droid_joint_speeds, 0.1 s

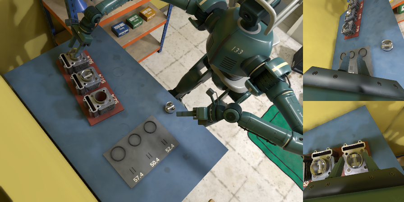R joints 95 53 -103 65 -90 48 12, 668 -416 930, 58 4 -81, 4 -100 -2, 57. L joints 116 74 -118 139 -116 33 -25, 420 146 1003, 58 -58 -57, -70 0 -71, 22. Torso joints 345. Base. Camera 834 380 1866, -34 -35 -87, -85 51 13

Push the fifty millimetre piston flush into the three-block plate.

[0.03, 0.02, 0.01, 0.05, -0.02, 0.03, 0.03, 0.48, 0.00, 0.00, 0.00, 0.00, 0.00, 0.00, 0.00, 0.80, 0.000, 0.000, 0.000, 0.00]
